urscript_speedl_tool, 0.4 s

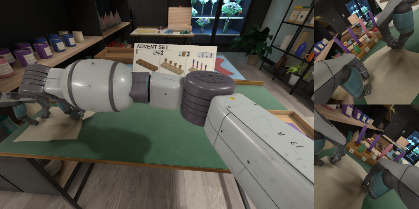R -351 404 458, 0 100 2, -9 -2 100, 0, tips 22 50 152, 30 68 154, 7 64 152. L -530 427 457, 1 100 0, -26 0 -97, 26, tips 22 -40 150, 30 -83 153, 6 -89 153. Base. Head 4 37. Camera 447, 0 60 80, 100 0 0

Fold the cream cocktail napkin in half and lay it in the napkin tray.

speedl(in_tool([0.000, 0.000, 0.000, 0.00, 0.00, 0.00]), a=5) # right
rq_move(255) # right
set_thumb([0.000, 0.000, 0.000]) # right
set_index([0.000, 0.000, 0.000]) # right
set_middle([0.000, 0.000, 0.000]) # right
speedl(in_tool([-0.001, -0.008, 0.002, 0.00, 0.00, 0.00]), a=5) # left
rq_move(228) # left
set_thumb([-0.003, 0.008, 0.006]) # left
set_index([0.000, 0.003, 0.002]) # left
set_middle([0.000, 0.008, 0.002]) # left
set_base([0.000, 0.000, 0.000])
set_head([0.00, 0.00])
